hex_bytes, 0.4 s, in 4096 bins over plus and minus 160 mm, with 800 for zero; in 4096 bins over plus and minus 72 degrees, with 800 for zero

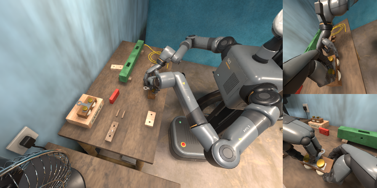R 114 645 606, 10 82 -57, -99 15 3, 43, tips 16 17 123, 26 76 125, 6 77 125, -14 43 56. L 118 617 528, 0 100 1, 29 0 -96, 16, tips 17 -30 123, 25 -63 124, 6 -63 124, -13 -40 61. Base. Camera 674, 5 78 62, 100 -6 0

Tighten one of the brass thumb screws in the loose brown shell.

800800800800800800B488008008008008008008008008008008008007FF8058067F37FF910CE57F488C81D8007AF8138007CA8117FF800819800800800
